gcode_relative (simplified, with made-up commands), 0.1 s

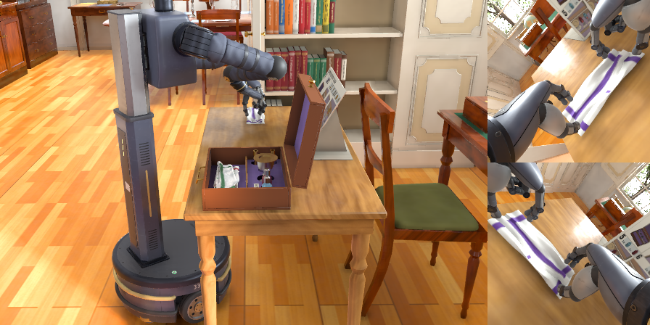R 464 12 45, 1 0 -100, 96 -27 1, 46, tips 15 16 124, 24 77 125, 6 77 125, -10 40 66, -21 39 59. L 559 159 46, 0 0 -100, -61 79 0, 45, tips 15 -17 125, 24 -77 125, 6 -77 125, -10 -40 66, -21 -39 59. Base. Camera -794 -1852 742, 50 78 -39, 84 -55 -2

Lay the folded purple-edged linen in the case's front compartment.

T1 G91 G1 X0.5 Y0.4 Z1.5 A0.0 B-0.1 C2.7 S45.6
T2 G91 G1 X-0.2 Y-0.3 Z1.5 A0.0 B-0.1 C-2.7 S45.2
